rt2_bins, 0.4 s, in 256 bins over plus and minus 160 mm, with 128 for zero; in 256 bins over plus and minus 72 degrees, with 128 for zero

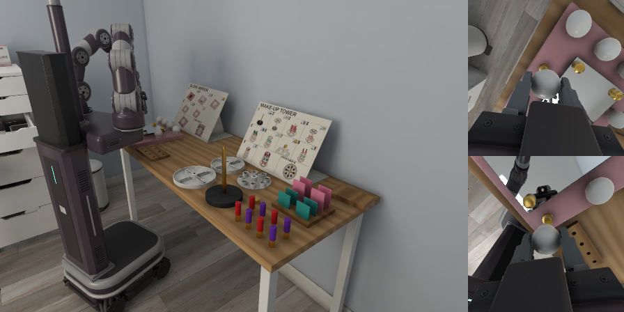R 272 40 125, -1 -1 -100, 73 -69 1, 43. L 457 218 124, 18 0 -98, 7 -100 1, 44. Base. Camera -706 -1239 600, 76 51 -40, 56 -83 1

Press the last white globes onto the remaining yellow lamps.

0 128 128 126 128 128 128 163 128 128 127 128 128 128 163 128 128 128
